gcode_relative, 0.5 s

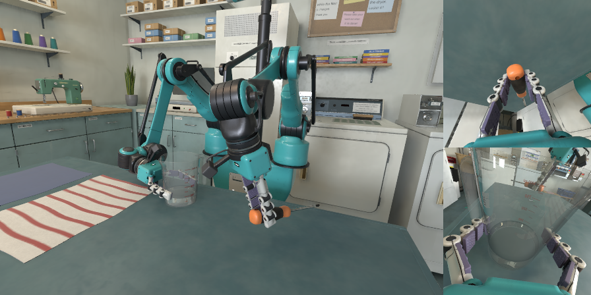R 528 -73 42, 10 97 -22, 99 -10 0, 110. L 638 201 87, -26 22 -94, -64 -77 0, 32. Camera 1098 300 344, -89 -39 -24, -41 91 3

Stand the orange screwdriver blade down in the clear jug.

T1 G91 G1 X0.0 Y0.0 Z0.0 A0.0 B0.0 C0.0 S106.0
T2 G91 G1 X-14.8 Y-37.9 Z58.0 A-3.0 B-0.7 C-2.6 S0.1
